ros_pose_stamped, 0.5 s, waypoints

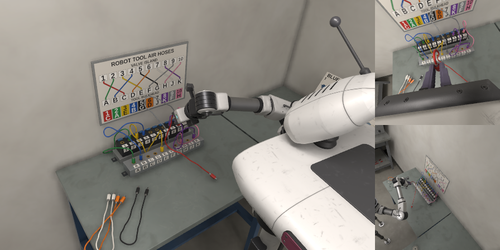R 693 91 343, 67 5 -74, 8 -100 1, 12. Base. Camera -142 542 1025, 69 -41 -60, -47 -88 6
pose: {position: {x: 0.6934, y: 0.0906, z: 0.3427}, orientation: {x: -0.931, y: -0.040, z: -0.362, w: 0.012}}
gripper: {position: 0.0121}
base: {forward: 0.0000, left: 0.0000, turn_left: 0.000}

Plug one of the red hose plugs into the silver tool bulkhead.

pose: {position: {x: 0.8122, y: 0.1522, z: 0.1966}, orientation: {x: -0.922, y: -0.060, z: -0.381, w: 0.021}}
gripper: {position: 0.0000}
base: {forward: 0.0001, left: 0.0000, turn_left: 0.000}
